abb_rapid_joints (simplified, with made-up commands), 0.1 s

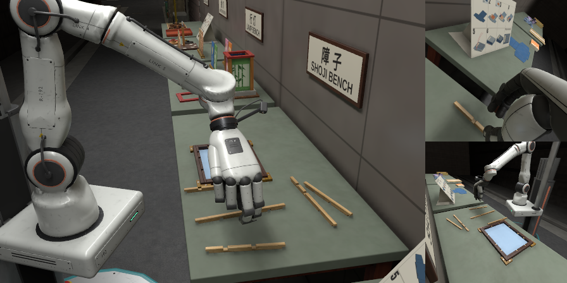R joints -23 1 124 -62 68 90, 520 58 112, 1 2 -100, 51 -86 -1, 26, tips 22 41 176, 33 89 178, 9 89 178, -14 57 94, -31 55 85. Torso joints 322. Camera 680 -669 634, -28 87 -42, 96 29 -4
MoveAbsJ [-23.0,0.8,124.1,-62.4,67.7,89.6], v10, fine, tool0;
g_MoveTo 26.4;
Set_thumb [21.7,41.3,176.4];
Set_index [33.5,89.3,178.1];
Set_middle [8.6,88.6,177.8];
Set_ring [-14.2,57.3,93.6];
Set_little [-30.5,55.1,84.6];
Set_torso [321.5];

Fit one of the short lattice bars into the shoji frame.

MoveAbsJ [-22.3,4.8,123.9,-63.4,68.6,97.2], v200, fine, tool0;
g_MoveTo 19.7;
Set_thumb [21.7,47.3,175.4];
Set_index [33.5,86.3,177.1];
Set_middle [8.6,85.6,176.8];
Set_ring [-14.2,57.3,92.6];
Set_little [-29.5,56.1,83.6];
